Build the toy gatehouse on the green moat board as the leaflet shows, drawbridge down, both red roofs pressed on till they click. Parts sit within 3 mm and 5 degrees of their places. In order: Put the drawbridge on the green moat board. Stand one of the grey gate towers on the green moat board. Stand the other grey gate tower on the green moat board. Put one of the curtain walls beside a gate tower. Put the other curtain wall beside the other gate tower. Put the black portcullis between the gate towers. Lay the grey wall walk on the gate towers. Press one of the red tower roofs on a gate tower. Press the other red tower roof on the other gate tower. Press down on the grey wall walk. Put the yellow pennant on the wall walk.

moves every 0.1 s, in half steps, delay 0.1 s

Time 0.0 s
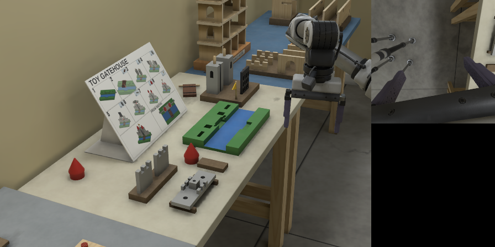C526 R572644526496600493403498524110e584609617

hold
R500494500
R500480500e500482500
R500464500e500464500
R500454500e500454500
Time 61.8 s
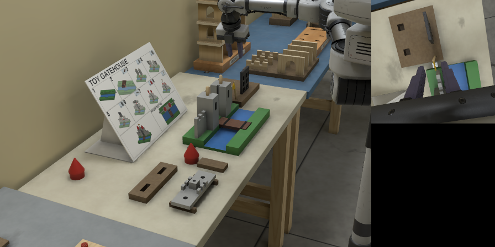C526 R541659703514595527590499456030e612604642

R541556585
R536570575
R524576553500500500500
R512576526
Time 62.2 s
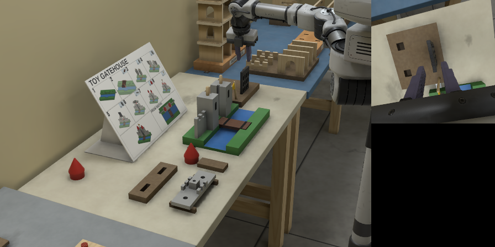C526 R549669720513596524590499456030e609613644

R501566508
R498552500
R498532498
hold
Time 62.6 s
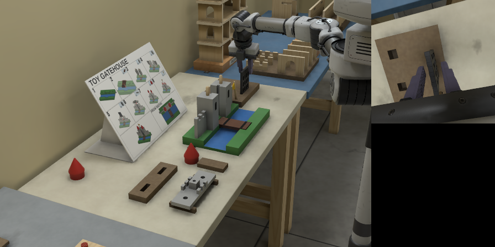C526 R552684725513596524590499456030e607621645

hold
hold
hold
R496500499500504500470
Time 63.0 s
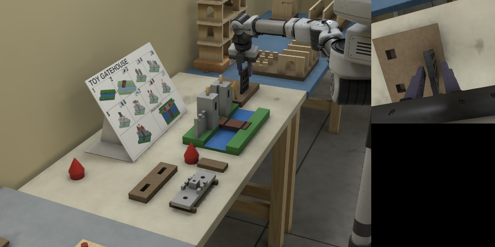C526 R552687724513596524590499456030e607621645

R494498499502506500500
R496498499
hold
hold
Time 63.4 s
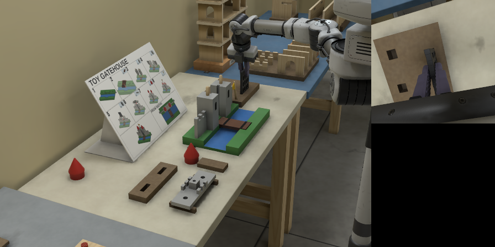C526 R551686724513596525589500454011e606621645

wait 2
R500496500
R500482500
R500464498
R500444490
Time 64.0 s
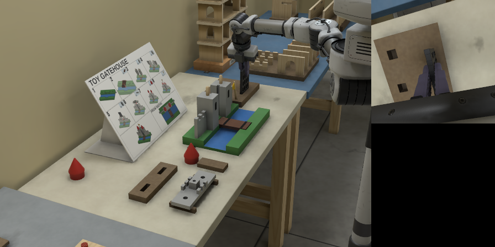C526 R551685724513596524589499454008e606620645

R501430478
R498416462
R496410450502498498500
R489410441
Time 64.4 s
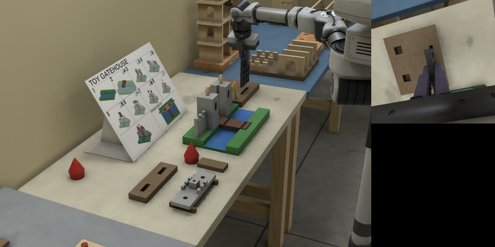C526 R551670720513596525589500454008e611612643

R484416434502500498500e521456489
R477422429502500498500e514458488
R470428424
R463434419502498498500
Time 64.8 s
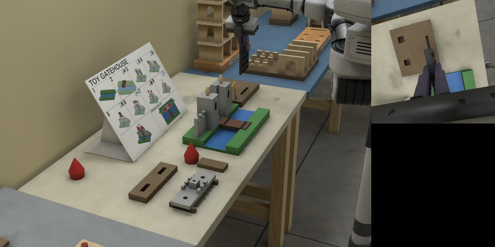C526 R548654708514595527589500454008e616601641

R459440415
R453450414502500498500
R448458413502500500500
R444468409502500500500
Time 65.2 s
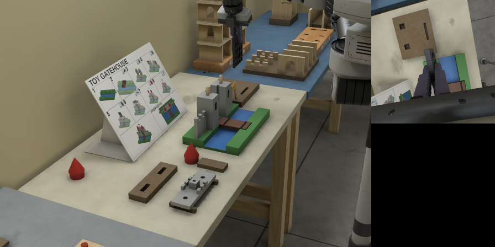C526 R539638688515594529589499455008e615592638

R442478410502500498500
R440494410502498498500
R438510414
R446532427502500500500
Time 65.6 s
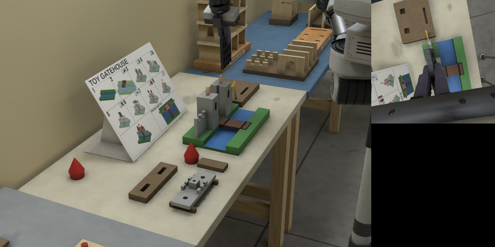C526 R527634669516594531590500456008e607587636

R459552445
R477554469e479526511
R492544489
R500524498
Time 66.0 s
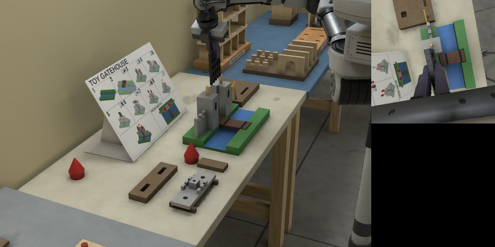C526 R518641657516593532590500456008e600589637

R500508500
hold
hold
R498506502
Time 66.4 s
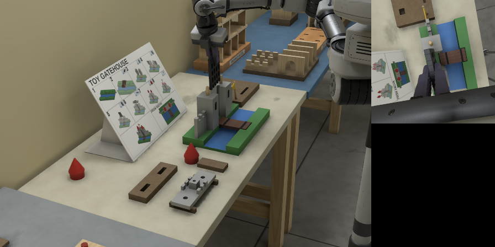C526 R517646656516593532590500456008e600591638

R499512504
R498516500
R497518496
R497518496
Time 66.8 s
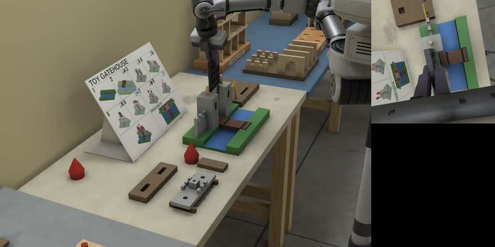C526 R517649656516593532590500456008e599592638

R498514498
R498508498
hold
hold
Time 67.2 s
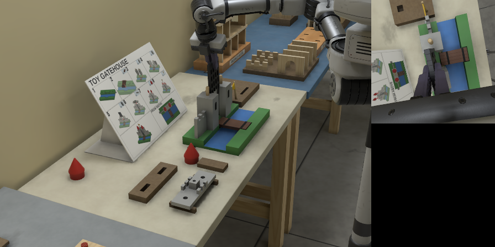C526 R517651656516593532590500456008e599593638

R500500500
R500504502498500500500
R503522508490500503500
R506544515485500508500
R506562513489500506500
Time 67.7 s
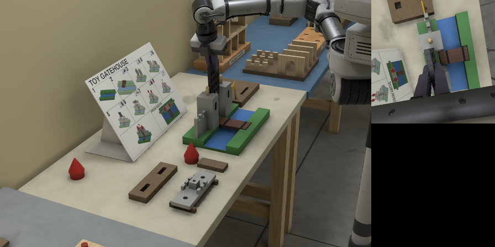C526 R517655657515595528590499456008e599595639

R503570506496500503500
R500568500
R500560500
R500552502
